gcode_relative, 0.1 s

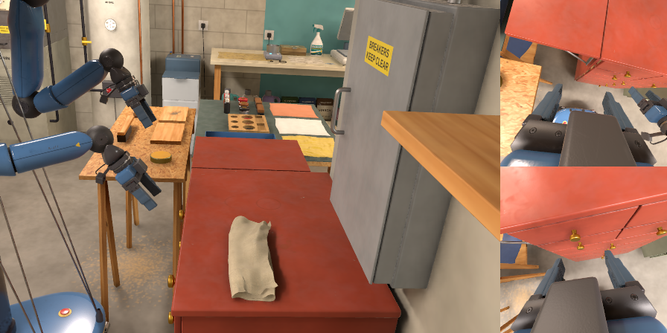R 467 -94 910, 63 -1 -78, -1 -100 0, 78. L 420 180 1050, 53 -12 -84, 0 -99 14, 78. Base. Camera 642 -1262 1530, 8 91 -40, 100 -6 6

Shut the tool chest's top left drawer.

T1 G91 G1 X-8.9 Y-4.9 Z9.1
